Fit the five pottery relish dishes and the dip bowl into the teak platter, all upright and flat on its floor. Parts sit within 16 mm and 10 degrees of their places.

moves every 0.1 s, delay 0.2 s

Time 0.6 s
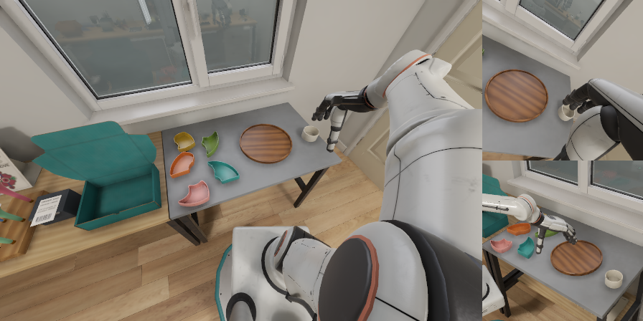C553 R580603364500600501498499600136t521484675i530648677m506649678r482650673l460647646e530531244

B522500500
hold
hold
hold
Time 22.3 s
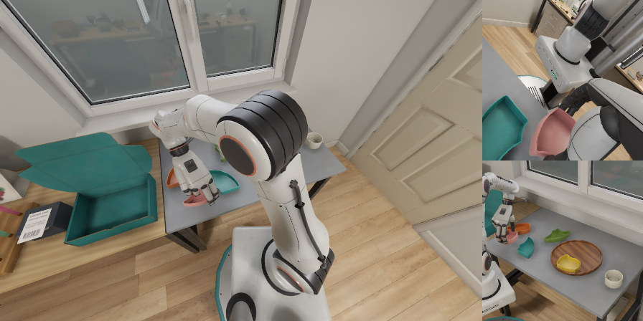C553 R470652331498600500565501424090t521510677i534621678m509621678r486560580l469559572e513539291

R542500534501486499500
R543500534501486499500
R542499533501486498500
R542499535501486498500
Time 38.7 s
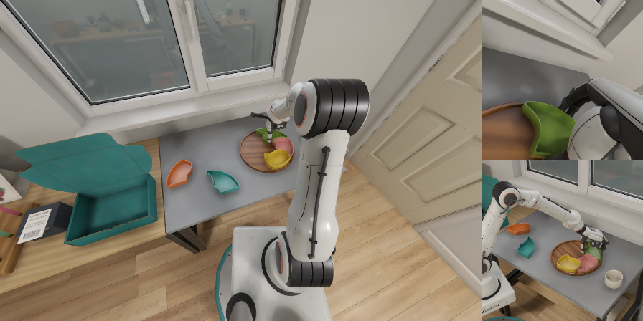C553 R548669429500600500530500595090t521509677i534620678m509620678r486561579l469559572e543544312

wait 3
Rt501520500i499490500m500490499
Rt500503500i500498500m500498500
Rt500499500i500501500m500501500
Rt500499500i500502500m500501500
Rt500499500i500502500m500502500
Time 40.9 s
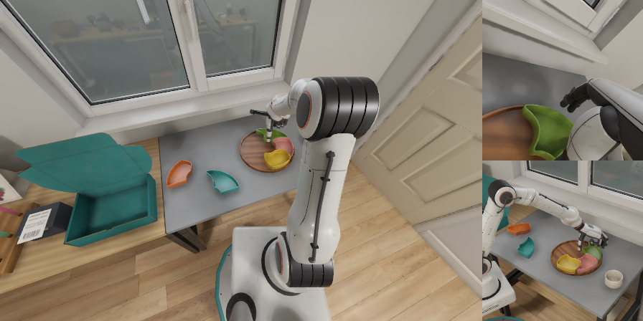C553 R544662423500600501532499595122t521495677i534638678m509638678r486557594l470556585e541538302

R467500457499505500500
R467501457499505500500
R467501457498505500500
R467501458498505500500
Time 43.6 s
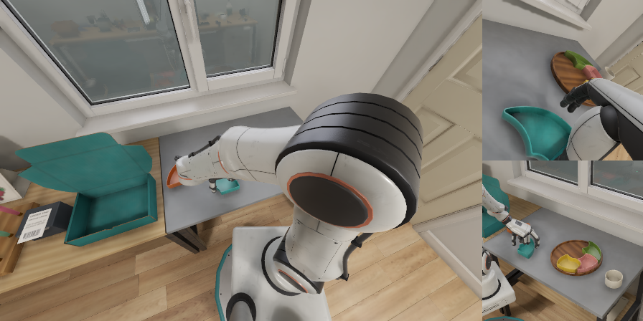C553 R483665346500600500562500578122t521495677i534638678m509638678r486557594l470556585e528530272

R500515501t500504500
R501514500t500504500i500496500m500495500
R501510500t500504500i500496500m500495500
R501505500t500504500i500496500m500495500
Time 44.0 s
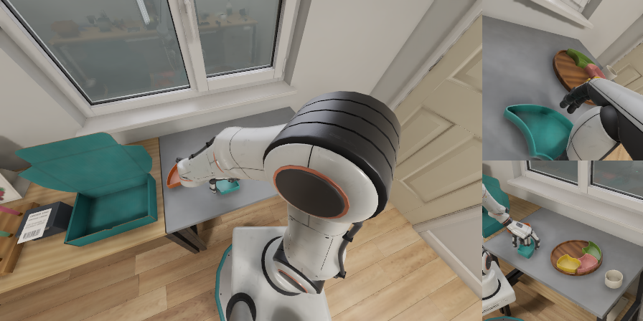C553 R483670347500600500562500578114t522499677i534634678m509633678r486557594l470556585e524532276

Rt500504500i500496500m500495500
Rt500504500i500496500m500495500
Rt500504500i500496500m500495500
Rt500504500i500496500m500495500
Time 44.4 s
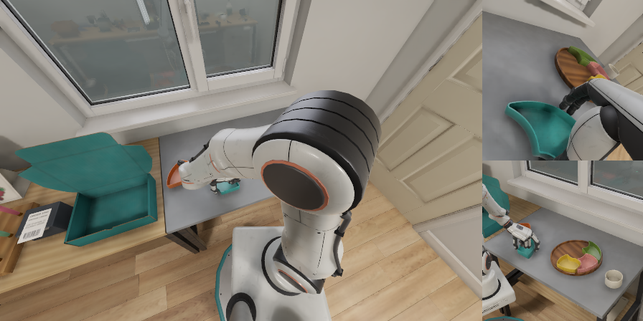C553 R483672347500600500562500578103t522504677i534630678m509627678r486557594l470556585e523532277

Rt500504500i500496500m500495500
Rt500504500i500496500m499500500
Rt500499500i500496500m500501500
Ri500496500
Rt500505500i500498500m500497500
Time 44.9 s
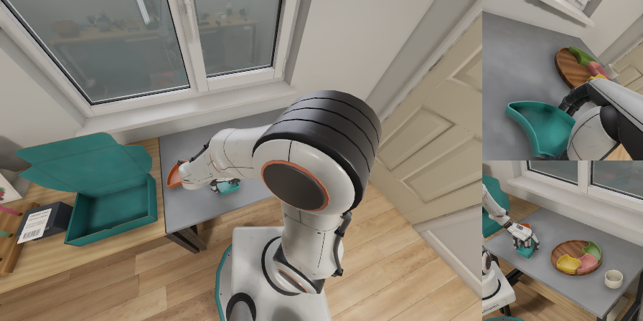C553 R483672347500600500562500578095t522507677i534622678m509624678r486557594l470556585e523532277

Rt500518500i499493500m500491499r499501497l501500497
Rt501530498i499487500m500486498r500500496
Rt501533497i499484499m500485497r500500496l501501496
Rt502533497i499483499m500483498r500500496l501501496
Rr500500496
R501498500r500500496l501501497
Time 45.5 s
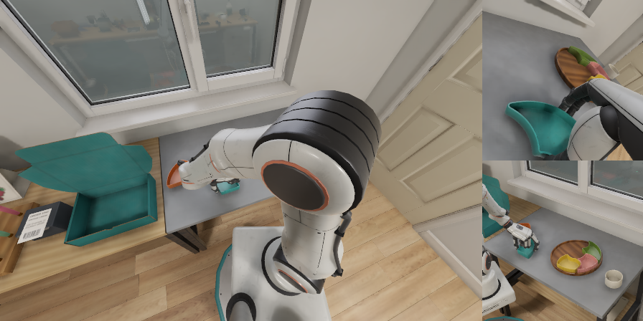C553 R483672347500600500562500578090t521510677i534622678m509622678r486557589l470557580e523532277

R501490500r500501496l500501497
R501480502
R501471513500494501500r499501496l500501497
R500466526500487501500
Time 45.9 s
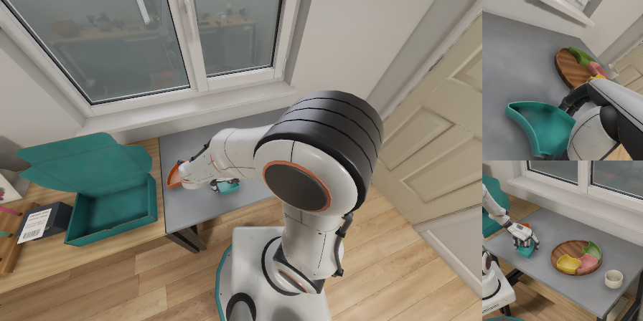C553 R483670347500600500562500578090t522510677i534622678m509622678r486558585l470558577e526531275

R500471538500481500500r499501497l500501497
R500482544500477500500
R501489546501475500500r500502498l500501498
R503491544501474501500
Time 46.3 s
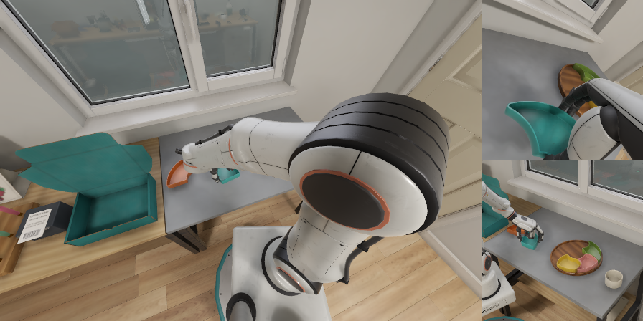C553 R483657363500600499539501592090t522510677i534622678m509622678r486558581l469559573e533530272

R504494539501474501500
R504496534502476501500r500502499
R504497527502480501500
R504497521502484501500
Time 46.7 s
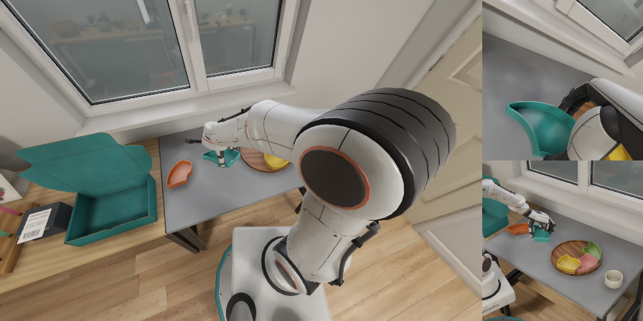C553 R484655380501600498500502600090t522510677i534622678m509622678r486560580l469560572e533530277

R504497516502487501500
R504498513501489501500
R503498510501491501500
R503498508501492501500
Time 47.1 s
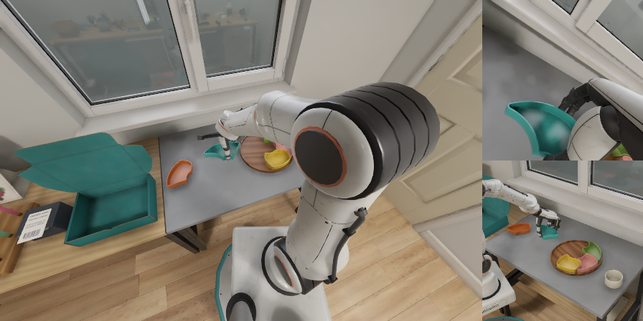C553 R485655388501600499478501598090t522510677i534622678m509622678r486561579l469560572e534531281

R503499507500493501500
R503498507500493501500
R503498506500493501500
R503499506501493501500
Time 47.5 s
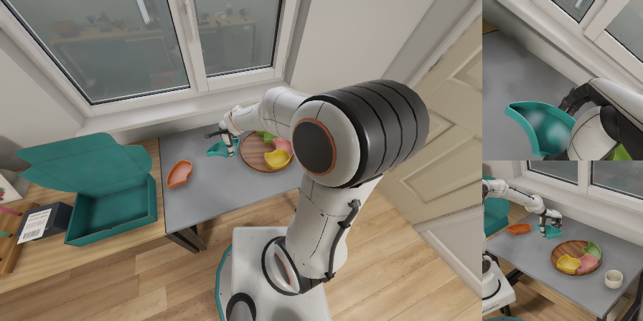C553 R486655392500600499468501595090t522510677i534622678m509622678r486561579l469560572e534532284

R503499506501493500500
R503498506500492500500
R503498506500492501500
R504498507500491501500
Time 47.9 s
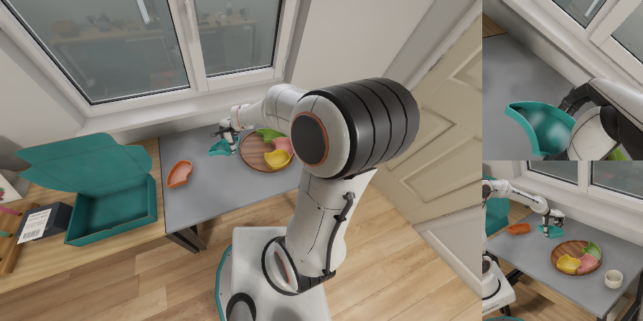C553 R487655395501600500456501590090t522510677i534622678m509622678r486561579l469560572e534532287

R505498507500490500500
R506498508500488500500
R506498508500486501500
R507499509500484501500
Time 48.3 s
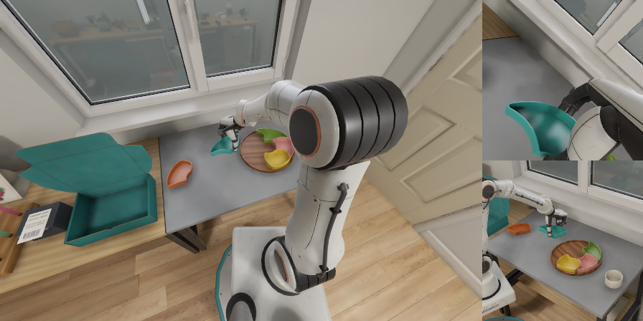C553 R488655398501600499445501583090t522510677i534622678m509622678r486561579l469560572e535534291

R510498510501481501500
R512498509501478501500
R514498507500476501500
R515499505500474500500
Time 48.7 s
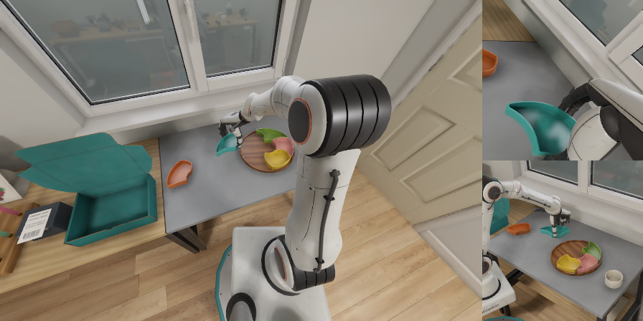C553 R492655403500600500422500562090t522510677i534622678m509622678r486561579l469560572e537537299

R517499502500474500500
R518499499499474500500
R518499497499474500500
R519500494499474500500
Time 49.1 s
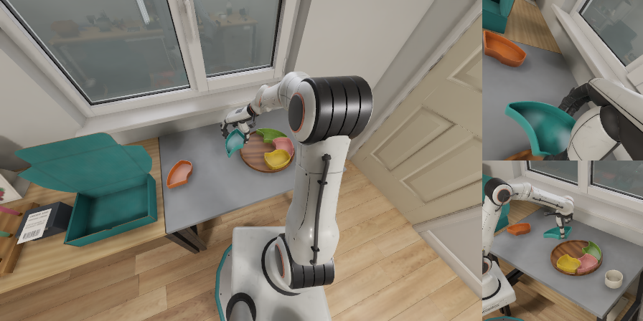C553 R499654405500600501404500527090t522510677i534621678m509622678r486561579l469560572e540542309

R521501490499474500500
R522501487499474500500
R522501484498474499500
R523502482498474499500
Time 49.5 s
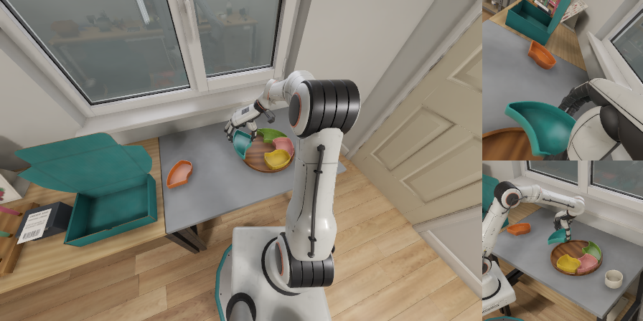C553 R506655402499600502400499491090t522510677i534621678m509622678r486561579l469560572e542547316

R523503479499475499500
R523505477498476499500
R519506481498481498500
R513507487498488498500
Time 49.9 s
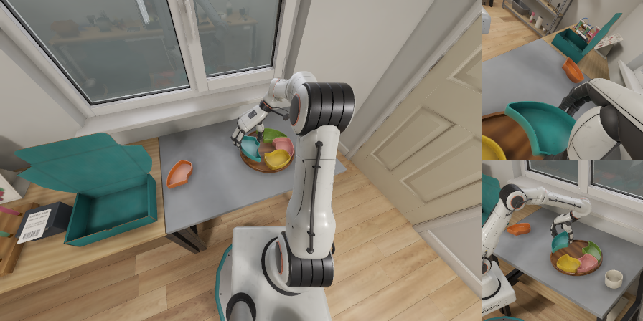C553 R516656394498600502411499454090t522510677i534622678m509622678r486561579l469560572e544550319

R507504492498494498500
hold
hold
hold
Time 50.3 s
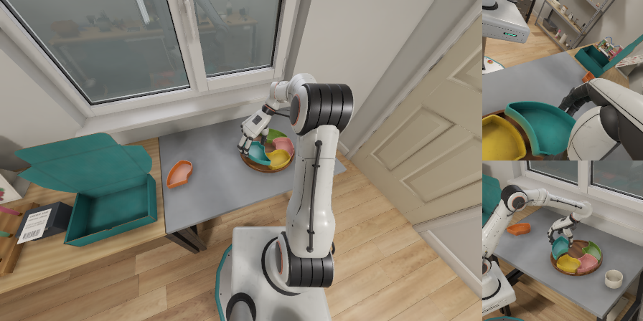C553 R520659390499600500420499441090t522510677i534621678m509622678r486561579l469560572e544550320

hold
R501499498
hold
R501499498
hold
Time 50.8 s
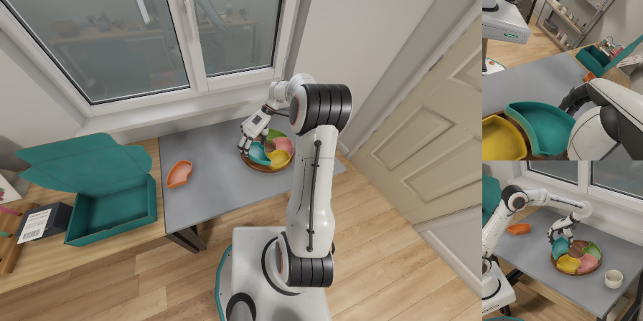C553 R520659390500600500419500441090t522510677i534621678m509622678r486561579l469560572e544551320

hold
R500498499
R500499499
R500502499
R500504498t503533497
R500504499
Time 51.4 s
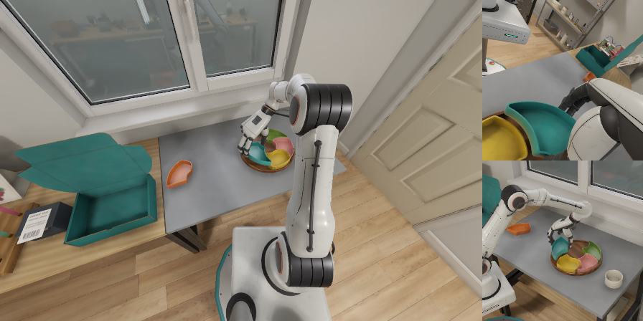C553 R520660389500600499419500441090t522510677i534622678m509622678r486561579l469560572e544551320

R500504499
R500504499
R500504499
R500504499
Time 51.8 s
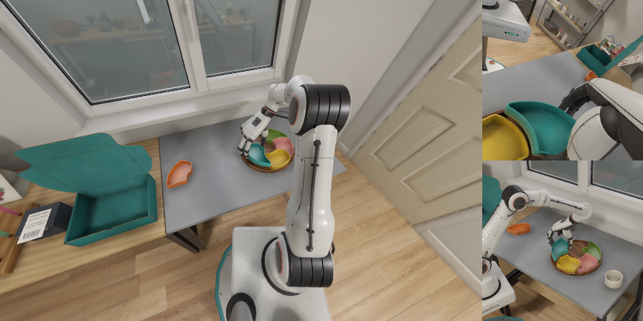C553 R520662389500600499419500441090t523510677i534622678m509622678r486561579l469560572e544551321

R501504499
R501504499
R501504499
R500504499
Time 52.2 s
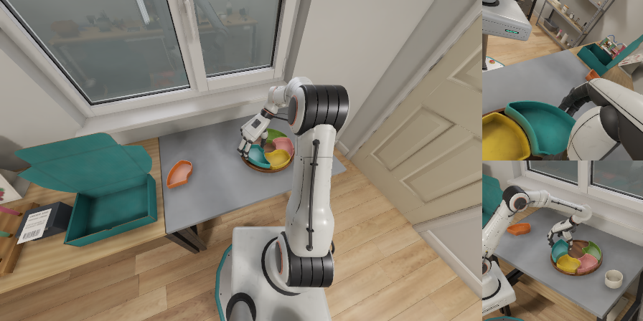C553 R520665389500600499419500441090t523510677i534622678m509622678r486561579l469560572e544552322

R500504499
R500504499
R501504499
R501504499
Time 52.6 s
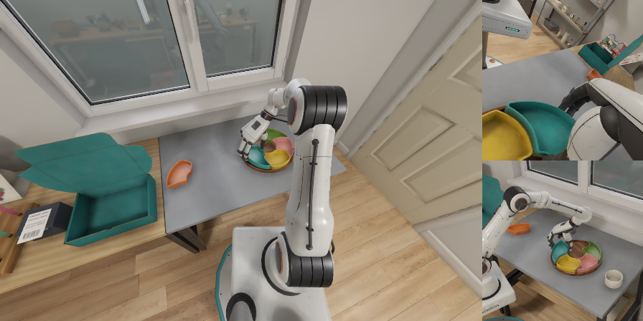C553 R520667389500600499419500441090t523510677i534622678m509622678r486561579l469560572e544553323

R501504499
R500503499t501533496
R500503499
R500504499
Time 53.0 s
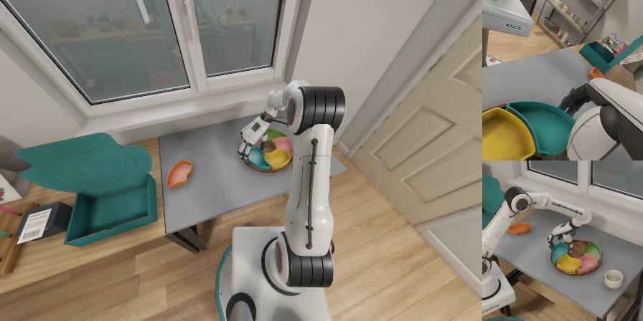C553 R520669389500600499419500441090t523510677i534622678m509622678r486561579l469560572e544554324

R500498499
R501498499
hold
hold
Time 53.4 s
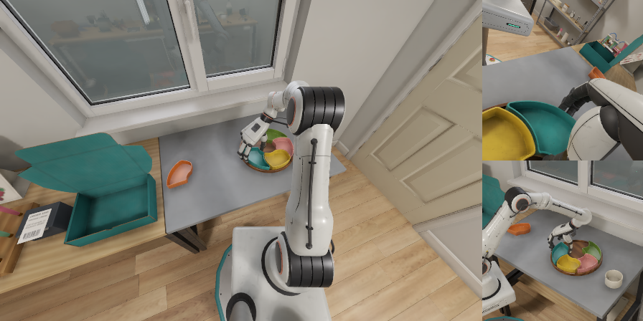C553 R520669389500600500419500441090t522510677i534622678m509622678r486561579l469560572e544554324

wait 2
R500499500t500526498i499487499m500487498
Rt500510500i499495500m500495500
Rt500499500i500501500m500501500
Rt500499500i500501500
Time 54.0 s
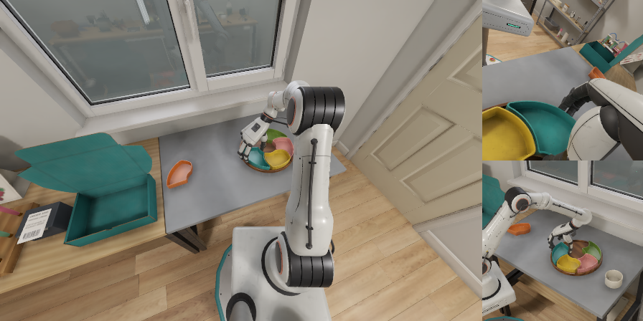C553 R520670389500600499419500441092t522509677i534622678m509622678r486561579l469560572e544554324

Rt500499500i500502500m500502500
Rt500499500i500502500m500502500
Rt500496500i500505500m500505500r500499501l500499501
Rt500490500i500510500m500510500r500498506l501498505
Rt499488500i500513500m500513500r500498505l500498504
Rr500498509l501498508
Rr500499506l500499505
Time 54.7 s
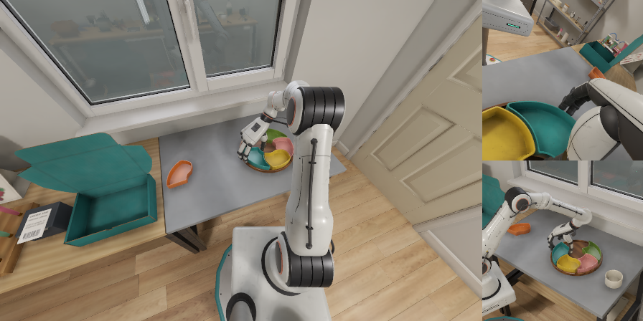C553 R520670389500600499419500441109t522501677i534631678m509631678r486559583l469558575e544554324

Rr499500505l500500504
Rr500500503l500500502
R501492499r500500503l501500502
R499483498l501500502
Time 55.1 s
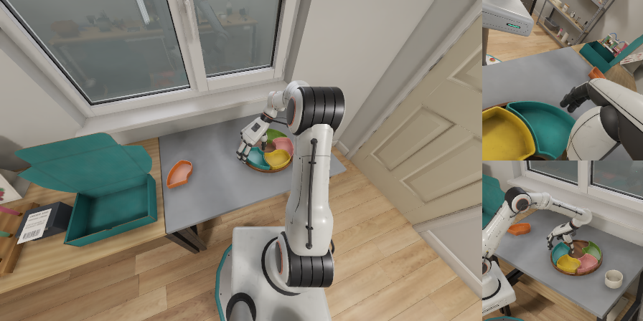C553 R520670389500600499419500441123t521494677i534638678m509638678r486558590l469557581e544554324

R486478495501504500500r500499502l501500502
R471479491501509500500l500499501
R459485488500513500500t500501500r500499501l500499501
R454493487500515500500l501499501
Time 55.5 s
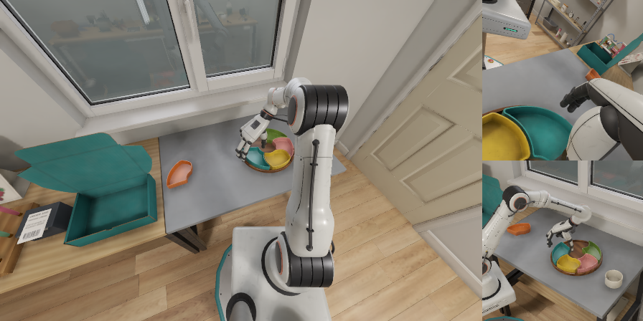C553 R514662388500600500416500446123t521494677i534638678m509638678r486557593l470556584e542549318

R451497487500517501500
R451498486501517501500
R451499486501516501500
R451499486501516501500
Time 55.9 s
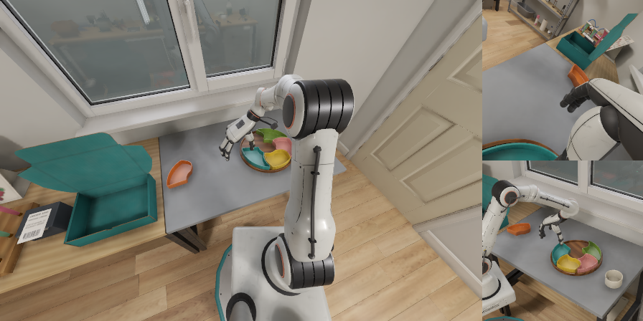C553 R495660383501600499406501466122t521495677i534638678m509638678r486557594l470555585e536543309

R451499486501517502500
R450499486501517502500
R451499486501516502500
R451499486502516501500
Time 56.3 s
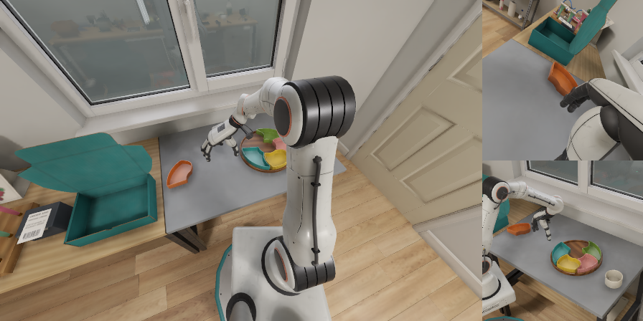C553 R473660377501600499400501491122t521495677i534638678m509638678r486557594l470555585e530539302

R451498486502517501500
R451499485501517501500
R452499486501516502500
R453500487502515502500
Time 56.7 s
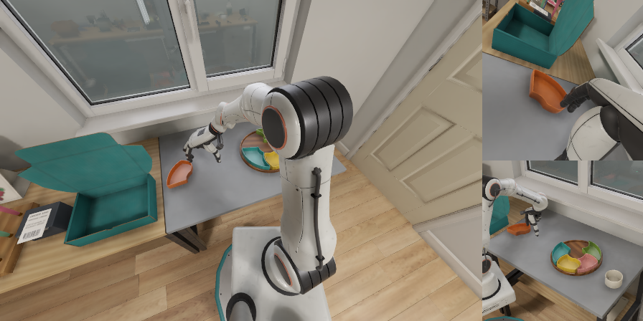C553 R449660370501600499402502519122t521495677i534638678m509638678r486557594l470555585e524537295

R459502489502513501500
R464504490501512501500
R473506492501509501500
R483507495502505501500
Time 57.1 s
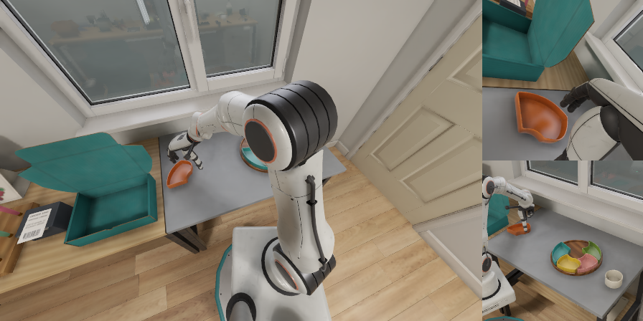C553 R432661366501600500407501537122t521495677i534638678m509638678r486557594l470555585e518538292

R492505498
hold
R501499499500500501500
hold
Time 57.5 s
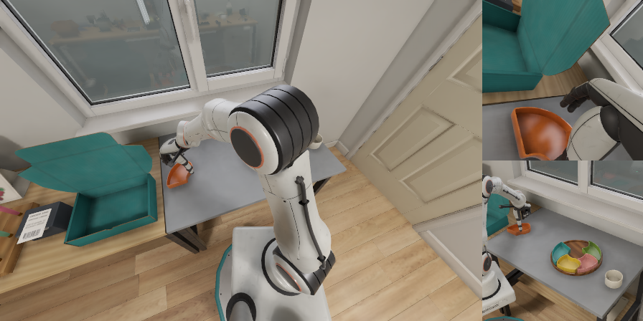C553 R426664364501600501410500544122t521495677i534638678m509638678r486557594l470555585e515539292

R501500500t500502500i500498500m500498500
R500505501500501500500t500505500i500495500m500495500
R500511503t500505500
R501515502t500505500i500495500m500495500
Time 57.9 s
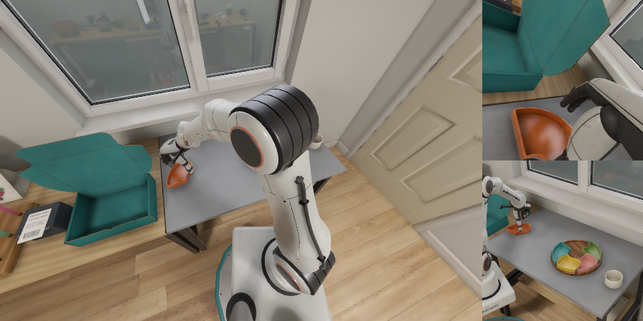C553 R425665364500600501410500544117t521497677i534636678m509636678r486557594l470555585e514539293

R501515501t500505500i500495500m500495500
R501510500500501501500t500505500m500495500
R501506500t500505500i500495500m500495500
Rt500505500i500495500m500495500
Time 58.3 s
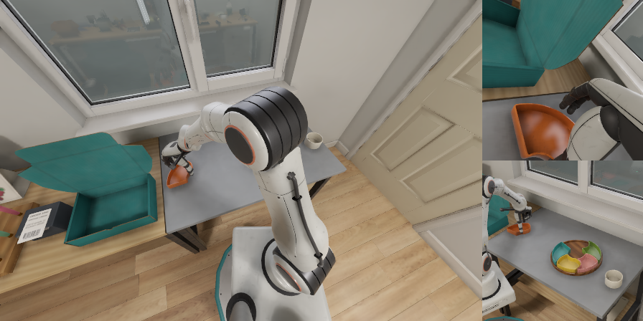C553 R425671365500600500411500545106t522503677i534630678m509631678r486557594l470555585e512541296

Rt500504500i500495500m500495500
Rt500504500i500495500m500495500
Rt500499500i500495500m500495500
R500499499t500499500i500495500m500499500
